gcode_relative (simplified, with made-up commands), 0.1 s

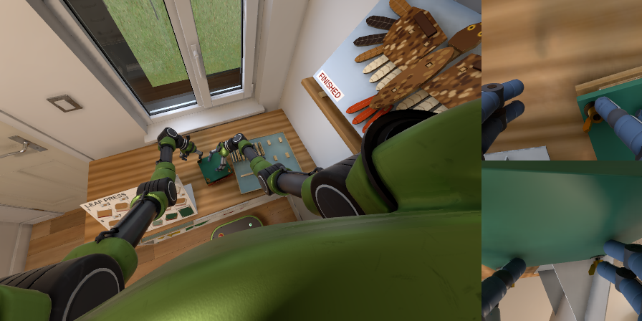R 525 1 868, -34 69 -64, -93 -37 8, 73, tips 0 -45 145, 12 49 146, -12 42 147. L 608 109 881, 1 3 -100, -30 -95 -3, 69, tips 0 42 146, 12 -45 146, -12 -45 147. Base. Head -20 64. Camera 89 -20 1771, 41 -14 -90, -34 -94 0

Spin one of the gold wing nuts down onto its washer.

T1 G91 G1 X0.0 Y0.0 Z0.0 A0.0 B0.0 C0.0 S70.9
T2 G91 G1 X-8.0 Y2.3 Z-0.2 A0.0 B0.0 C0.0 S73.4
